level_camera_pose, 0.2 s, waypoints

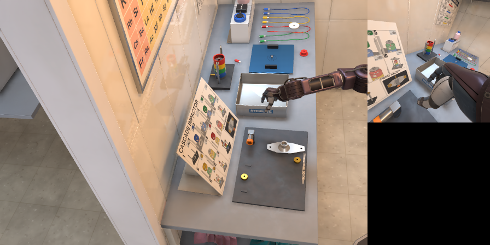R 155 1206 1165, -43 90 -5, -13 0 99, 27, tips 12 12 105, 13 67 105, 6 36 62, -8 34 55, -18 33 50. Base. Camera 2142, -11 73 67, 99 15 0
R539801541457590495487500599027t500500500i500500500m500500500r500500500l500500500 B500500500

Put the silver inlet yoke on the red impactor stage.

R538812535453588497493500600027m500500499l500500499
